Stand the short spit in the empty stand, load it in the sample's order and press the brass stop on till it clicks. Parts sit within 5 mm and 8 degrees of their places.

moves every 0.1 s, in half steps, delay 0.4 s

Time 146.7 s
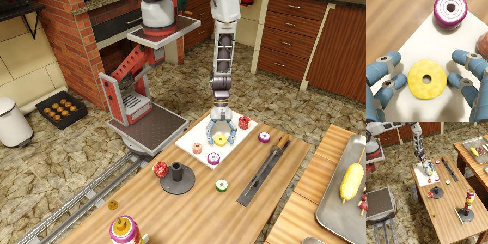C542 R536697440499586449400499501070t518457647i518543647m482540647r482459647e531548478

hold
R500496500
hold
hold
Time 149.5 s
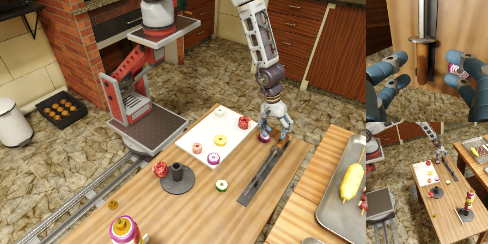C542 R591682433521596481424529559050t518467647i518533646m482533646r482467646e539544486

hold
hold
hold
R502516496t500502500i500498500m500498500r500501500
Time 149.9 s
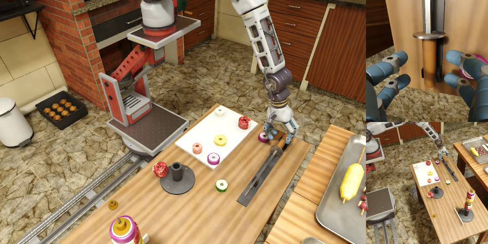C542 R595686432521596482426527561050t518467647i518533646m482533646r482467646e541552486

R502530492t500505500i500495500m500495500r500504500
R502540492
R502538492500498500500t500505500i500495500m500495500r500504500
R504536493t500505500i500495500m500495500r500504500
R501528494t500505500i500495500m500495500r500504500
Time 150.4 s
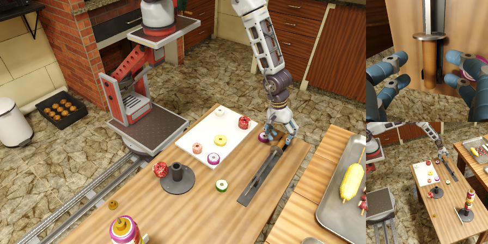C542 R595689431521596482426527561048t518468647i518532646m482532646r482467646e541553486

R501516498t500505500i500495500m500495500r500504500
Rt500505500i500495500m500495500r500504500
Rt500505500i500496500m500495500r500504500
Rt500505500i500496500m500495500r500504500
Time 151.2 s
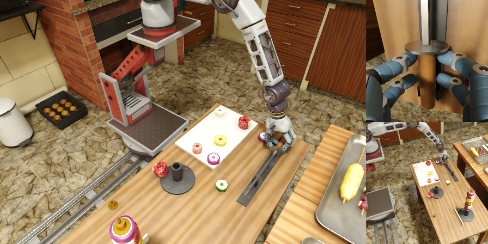C542 R596698429521596483425527561024t518481647i518521646m482521646r482477646e542564484

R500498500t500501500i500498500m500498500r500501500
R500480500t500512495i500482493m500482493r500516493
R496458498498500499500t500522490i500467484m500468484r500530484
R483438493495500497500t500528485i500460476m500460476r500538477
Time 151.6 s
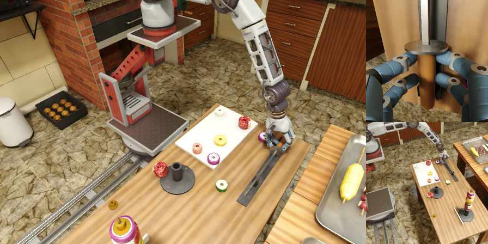C542 R596697430521596483425527561024t518480647i518520647m482520647r482480647e542564484

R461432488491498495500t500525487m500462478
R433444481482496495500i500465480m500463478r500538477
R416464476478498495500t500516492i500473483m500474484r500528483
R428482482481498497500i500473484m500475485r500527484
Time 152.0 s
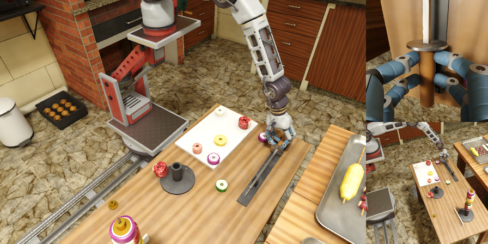C542 R595692429522596482426528560014t518486645i518515645m482516646r482483646e541559484

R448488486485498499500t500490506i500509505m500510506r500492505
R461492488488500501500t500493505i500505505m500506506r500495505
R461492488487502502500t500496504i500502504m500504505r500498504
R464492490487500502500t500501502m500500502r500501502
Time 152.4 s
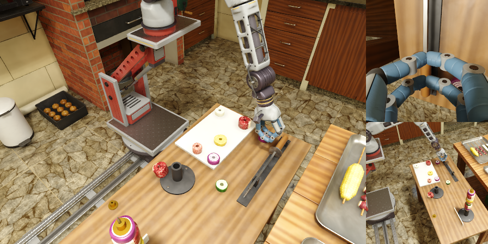C542 R581681425526592470426539555000t518495641i518505642m482503641r482494642e535543483

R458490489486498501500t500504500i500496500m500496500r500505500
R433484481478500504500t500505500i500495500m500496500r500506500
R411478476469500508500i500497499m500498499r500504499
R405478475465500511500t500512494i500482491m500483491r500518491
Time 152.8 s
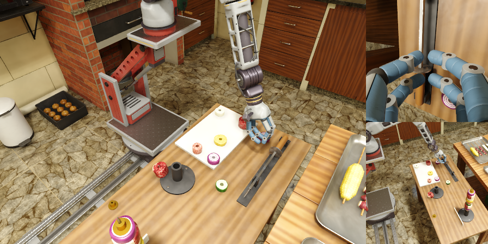C542 R573679423526589462426543551005t519489646i518509646m482509646r482489646e531539481

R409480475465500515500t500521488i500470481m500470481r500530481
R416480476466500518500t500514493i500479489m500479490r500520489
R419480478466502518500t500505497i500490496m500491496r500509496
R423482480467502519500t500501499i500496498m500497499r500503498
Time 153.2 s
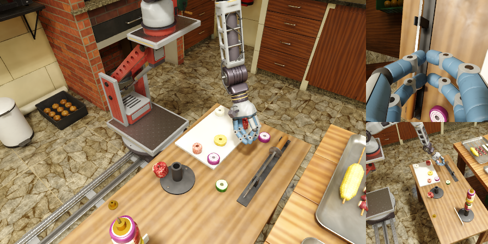C542 R557674418522581445423549541000t519493647i518506647m482507647r482493647e526535479

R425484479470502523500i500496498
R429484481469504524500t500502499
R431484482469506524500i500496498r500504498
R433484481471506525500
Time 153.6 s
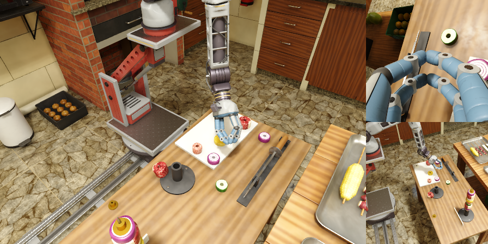C542 R538670413513567427417547529000t519494646i518505646m482505646r482494646e521535476

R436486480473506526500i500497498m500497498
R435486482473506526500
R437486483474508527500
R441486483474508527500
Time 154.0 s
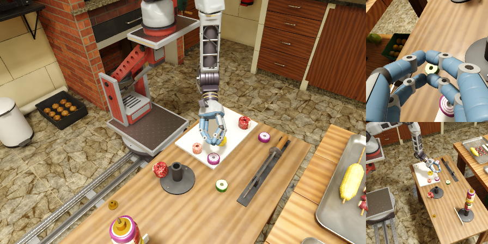C542 R522665408500550413410537521000t519492646i518505646m482506646r482493646e517539472

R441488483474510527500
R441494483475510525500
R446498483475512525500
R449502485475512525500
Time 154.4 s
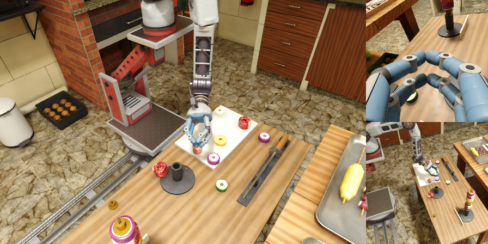C542 R508662404487531406404522520000t519493646i518506646m482506646r482493646e514546468

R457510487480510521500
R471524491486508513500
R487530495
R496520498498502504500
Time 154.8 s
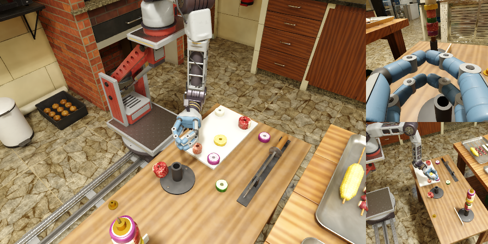C542 R495660401476510404403506525000t519493646i518506646m482506646r482493646e510557464

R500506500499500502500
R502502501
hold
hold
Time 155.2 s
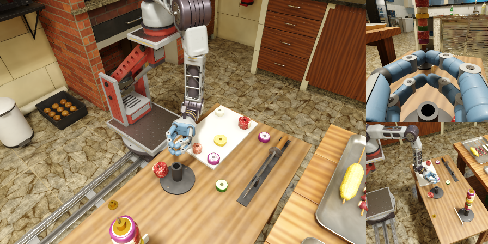C542 R490664399471500404404500529000t519493646i518506646m482506646r482493646e507569462

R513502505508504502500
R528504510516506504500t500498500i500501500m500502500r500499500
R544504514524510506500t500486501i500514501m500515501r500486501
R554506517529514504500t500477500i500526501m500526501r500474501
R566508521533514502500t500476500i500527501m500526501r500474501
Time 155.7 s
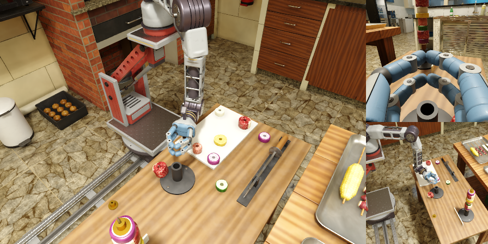C542 R490665399471499404404500529000t519493646i518506646m482506646r482493646e507570462

R569510523534514500500i500518500r500483500
R569508523535514494500t500494500m500508500
R567508524535512489500
R565508523533512485500m500500499
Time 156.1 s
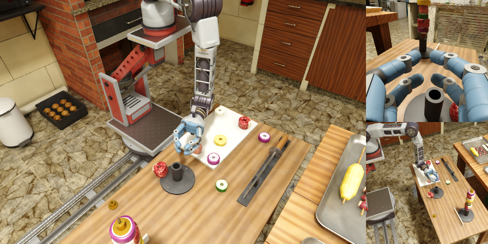C542 R498666402464514408407491535020t518480647i518516647m482517647r482482647e517563467

R564508520532510483500r500501500
R560508520531508480500i500499500m500499500
R556506518530508477500t500501500
R556508518529508475500
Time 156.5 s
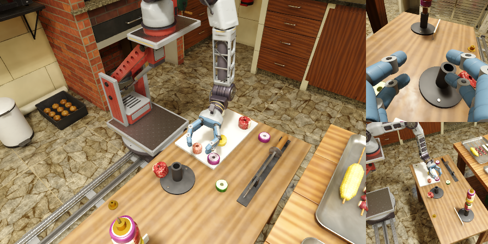C542 R513669407457538418410485541052t518466647i518534647m482534647r482466647e528552475

R554506517527506474500
R552506516526504473500
R550508517524504472500
R550508517523502469500
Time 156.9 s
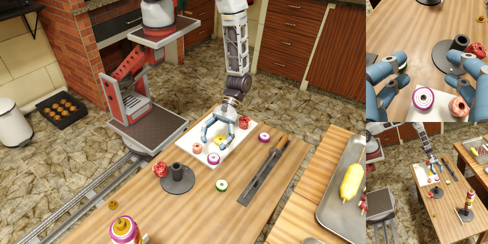C542 R526671412458561432411489544052t518466647i518534647m482534647r482466647e532544480

R550508517521502468500
R550508517521502468500
R552510518519500467500
R550508517516500465500
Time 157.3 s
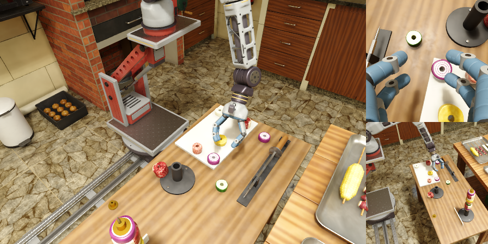C542 R537673415469578445411497546051t518467647i518533647m482533647r482467647e531538482

R552510518516500465500
R553510519514500465500
R552512521511500465500
R542510520509500471500
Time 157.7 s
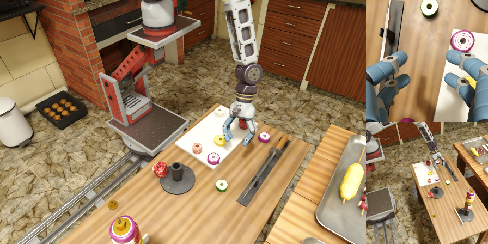C542 R550676420491591460413512548051t518467647i518533647m482533647r482467647e529535481

R532508512505500478500
R527506509502500483500
R524506510499500484500
R536510517499500477500
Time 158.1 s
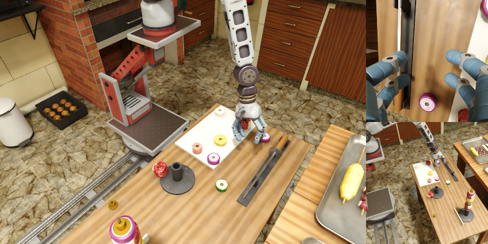C542 R562678424515594469419530551051t518467647i518533647m482533647r482467647e527535480

R552514521498500470500
R565520523495500466500
R570528521493502467500
R561534514492502473500
